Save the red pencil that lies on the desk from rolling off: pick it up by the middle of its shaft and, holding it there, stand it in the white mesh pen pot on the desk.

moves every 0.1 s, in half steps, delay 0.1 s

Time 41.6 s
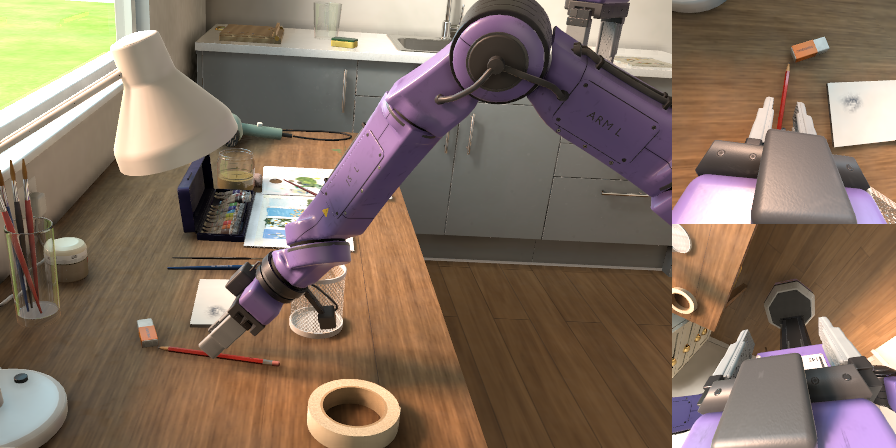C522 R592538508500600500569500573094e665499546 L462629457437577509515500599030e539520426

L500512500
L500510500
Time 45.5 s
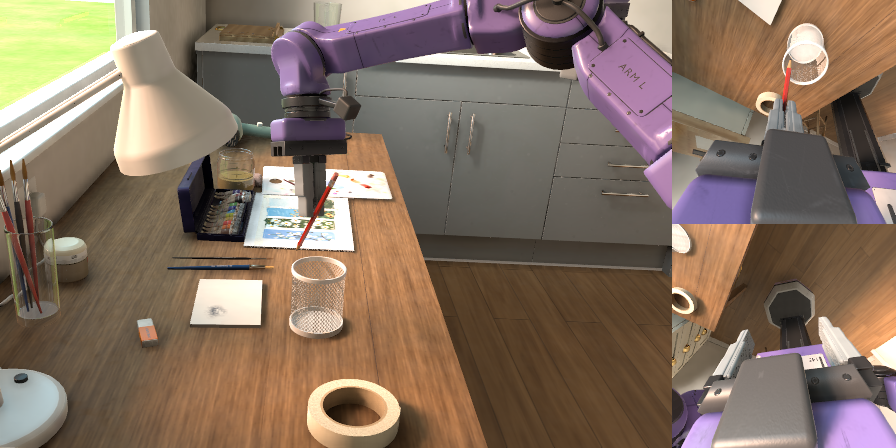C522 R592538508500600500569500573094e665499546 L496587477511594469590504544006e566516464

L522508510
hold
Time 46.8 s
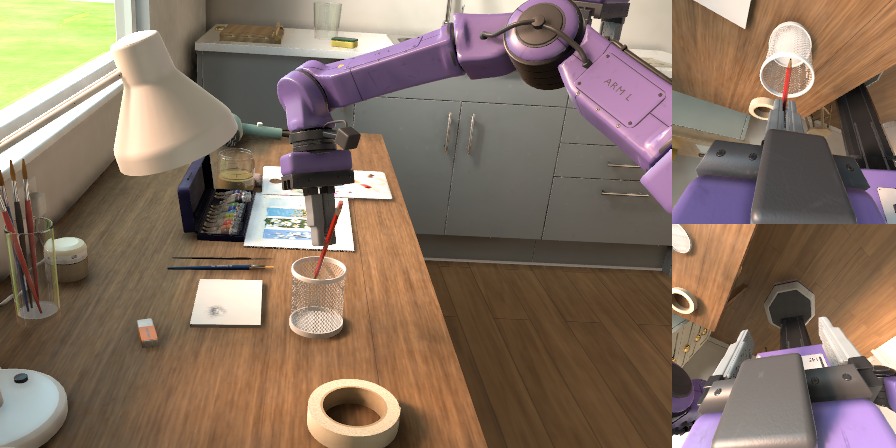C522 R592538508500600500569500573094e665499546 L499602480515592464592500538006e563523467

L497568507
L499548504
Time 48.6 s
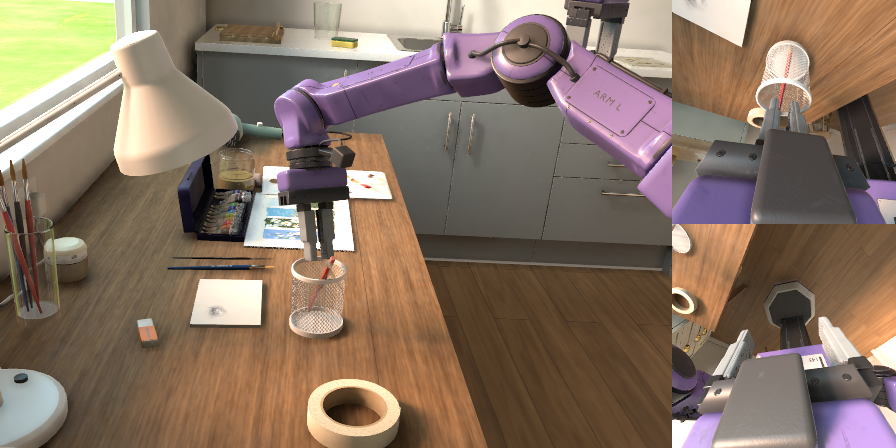C522 R592538508500600500569500573094e665499546 L498605484515592464592500538022e561528468

L491392520
L495416515
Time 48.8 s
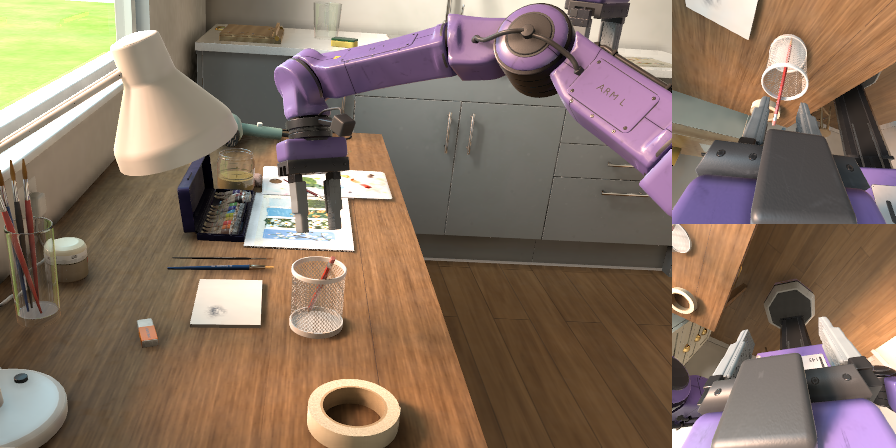C522 R592538508500600500569500573094e665499546 L497594486515592464592500538040e561525467

L495450507
L498476502
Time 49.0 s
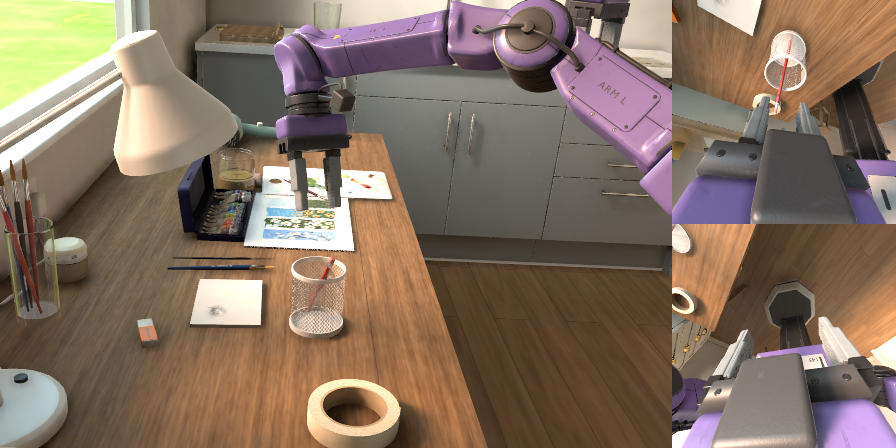C522 R592538508500600500569500573094e665499546 L497587487515592464592500538040e560523465

hold
hold
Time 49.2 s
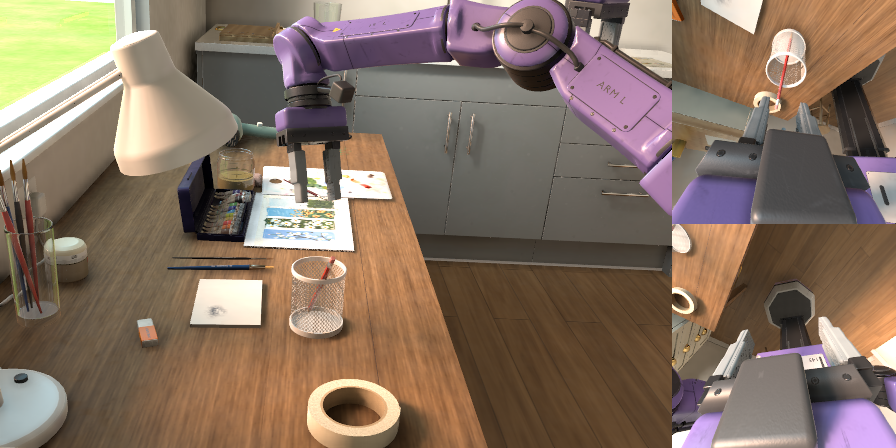C522 R592538508500600500569500573094e665499546 L496585487515592464592500538040e560523464

hold
hold
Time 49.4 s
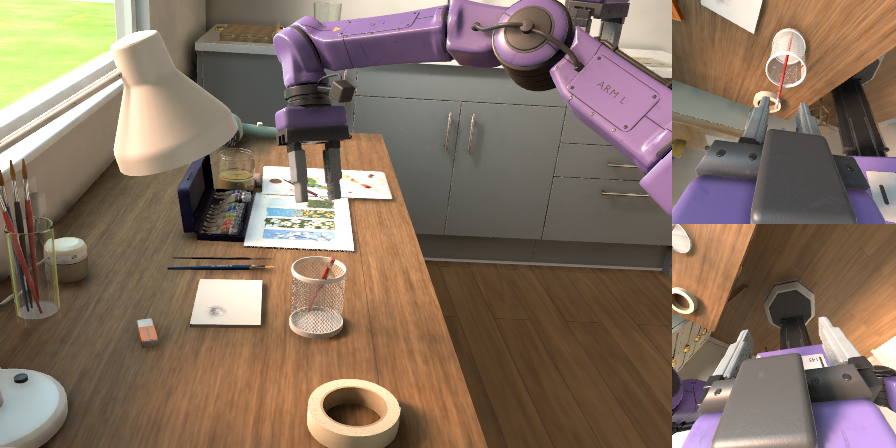C522 R592538508500600500569500573094e665499546 L496585487515592464592500538040e560523464

hold
hold
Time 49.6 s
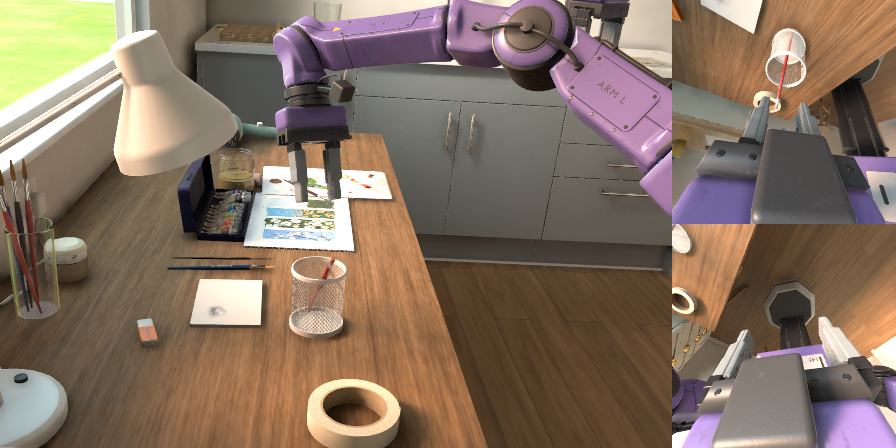C522 R592538508500600500569500573094e665499546 L496585487515592464592500538040e560523464

hold
hold
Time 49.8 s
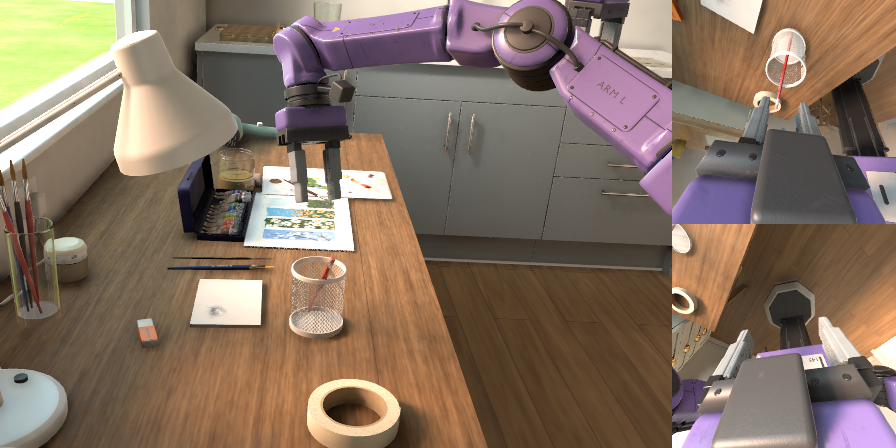C522 R592538508500600500569500573094e665499546 L496585487515592464592500538040e560523464

hold
hold
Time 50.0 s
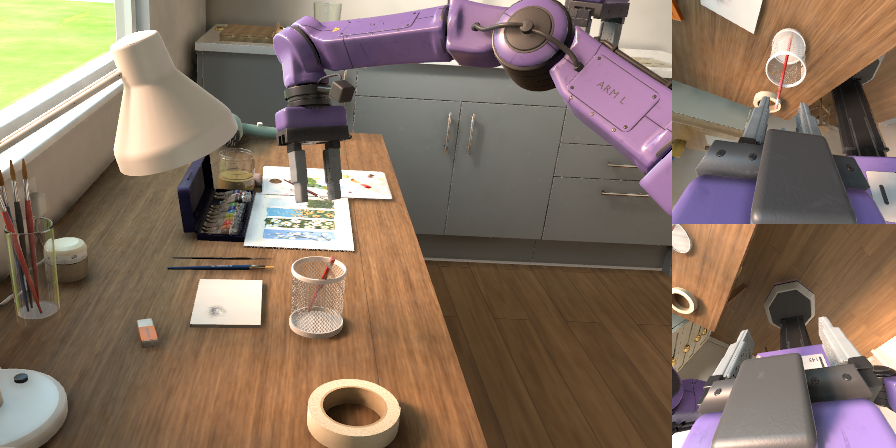C522 R592538508500600500569500573094e665499546 L496585487515592464592500538040e560523464

done
